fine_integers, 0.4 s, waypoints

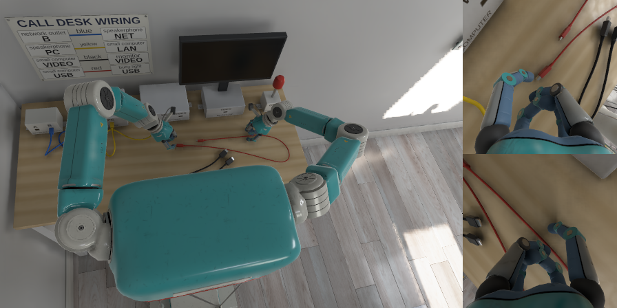R 452 -297 15, 7 43 -90, -10 -89 -44, 0, tips 0 13 106, 26 0 126, 0 -16 78, -17 0 125. L 448 26 47, -3 -44 -89, -7 -89 45, 0, tips 0 -13 105, 22 0 123, 0 16 78, -22 0 123. Base. Camera -165 91 1196, 40 -22 -89, -21 -97 15
45180,-29714,1498,-26848,1567,-562,0,0,1255,10624,2592,0,12607,0,-1566,7810,-1702,0,12516,44752,2563,4654,26773,-1063,-214,0,0,-1269,10550,2170,0,12303,0,1579,7810,-2184,0,12326,0,0,0

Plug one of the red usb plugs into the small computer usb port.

44102,-27683,5283,-26696,1771,-98,0,0,1587,10215,2282,0,12624,0,-1732,7916,-1177,0,12494,44695,1980,3557,26431,-1683,-512,0,0,-1598,10265,2160,0,12307,0,1684,7872,-2248,0,12313,19,0,0
